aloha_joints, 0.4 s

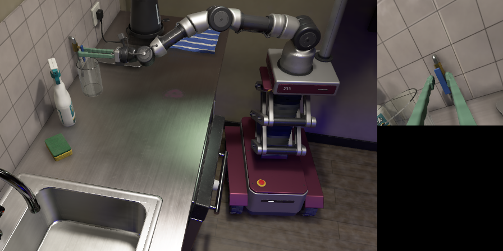R joints 84 72 25 47 -153 39 -35, 170 -945 1041, -7 -100 0, -97 6 -21, 29. Torso joints 146. Camera 1503 -503 1940, -71 0 -70, -2 100 2
[1.466, 1.264, 0.443, 0.824, -2.673, 0.672, -0.618, 0.30, 0.146]

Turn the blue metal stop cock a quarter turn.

[1.465, 1.240, 0.373, 0.858, -2.680, 0.663, -0.702, 0.27, 0.146]
